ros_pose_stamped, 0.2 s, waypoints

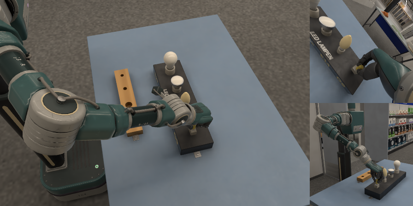R 566 -337 95, 1 0 -100, 92 40 1, 6, tips 14 36 124, 23 57 125, 6 57 125, -10 43 56, -22 42 51. Base. Camera 347 -770 874, 12 58 -81, 97 -23 -2
pose: {position: {x: 0.5657, y: -0.3372, z: 0.0955}, orientation: {x: 0.547, y: 0.837, z: 0.004, w: 0.006}}
gripper: {position: 0.0061}
thumb: {thumb_x: 0.0143, thumb_y: 0.0359, thumb_z: 0.1240}
index: {index_x: 0.0233, index_y: 0.0569, index_z: 0.1255}
middle: {middle_x: 0.0058, middle_y: 0.0572, middle_z: 0.1247}
ring: {ring_x: -0.0101, ring_y: 0.0431, ring_z: 0.0558}
little: {little_x: -0.0221, little_y: 0.0422, little_z: 0.0508}
base: {forward: 0.0000, left: 0.0000, turn_left: 0.000}

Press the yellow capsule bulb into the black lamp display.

pose: {position: {x: 0.5612, y: -0.3376, z: 0.0822}, orientation: {x: 0.546, y: 0.837, z: -0.002, w: 0.002}}
gripper: {position: 0.0000}
thumb: {thumb_x: 0.0175, thumb_y: 0.0609, thumb_z: 0.1138}
index: {index_x: 0.0206, index_y: 0.0423, index_z: 0.1196}
middle: {middle_x: 0.0056, middle_y: 0.0470, middle_z: 0.1197}
ring: {ring_x: -0.0104, ring_y: 0.0425, ring_z: 0.0560}
little: {little_x: -0.0217, little_y: 0.0422, little_z: 0.0507}
